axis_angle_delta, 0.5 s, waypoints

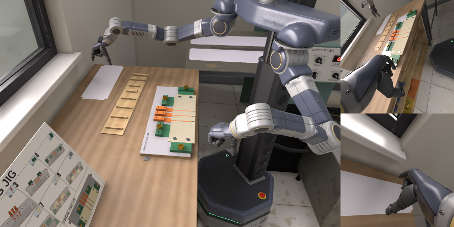R 621 -553 942, 1 -1 -100, 64 -77 2, 72, tips 15 -12 123, 15 105 124, 7 44 74, -10 40 66, -21 39 59. L 390 298 938, -1 0 -100, -26 97 0, 25, tips 17 -19 107, 16 -75 108, 6 -44 74, -10 -40 66, -21 -39 59. Base. Camera 834 819 1578, -34 -73 -60, -91 42 1

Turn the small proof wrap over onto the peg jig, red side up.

right position: 0.0 0.0 -6.4; rotation: 0.60 0.78 -0.17 0.1; thumb: 0.1 0.0 0.1; index: 0.0 -0.1 -0.1; middle: 0.0 0.0 0.0; ring: 0.0 0.0 0.0; little: 0.0 0.1 -0.1
left position: 0.0 0.0 0.0; rotation: -1.00 -0.02 -0.01 0.1; gripper: 2.5; thumb: 0.0 0.0 0.0; index: 0.0 -0.1 0.0; middle: 0.0 0.0 0.0; ring: 0.0 0.0 0.0; little: 0.1 0.0 -0.1
base: 0.0 0.0 0.0
